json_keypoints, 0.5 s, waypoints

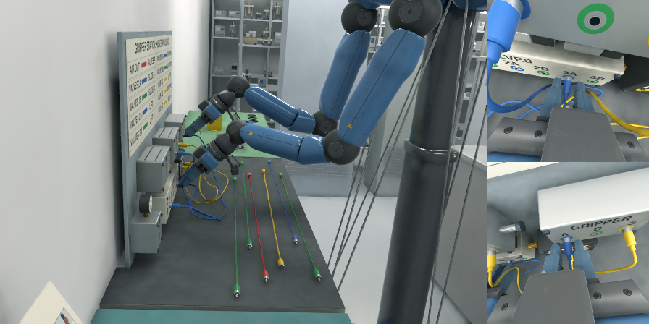R 618 -213 189, 71 0 -71, 0 -100 0, 23. L 619 -30 76, 71 0 -71, 0 -100 0, 23. Base. Camera 509 1245 529, -5 -96 -29, -100 4 5
{"right": {"points": [533.2, -212.4, 274.0, 617.9, -191.4, 188.9, 617.8, -234.2, 189.1]}, "left": {"points": [534.1, -29.7, 160.8, 618.9, -50.9, 75.9, 618.9, -8.1, 76.0]}, "base": [0.0, 0.0, 0.000]}

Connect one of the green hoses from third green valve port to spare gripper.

{"right": {"points": [444.0, -199.4, 304.0, 531.2, -195.0, 218.9, 523.0, -237.0, 219.1]}, "left": {"points": [448.5, -22.1, 240.2, 536.0, -27.3, 155.5, 528.1, 14.8, 155.6]}, "base": [-0.3, 0.0, 0.000]}
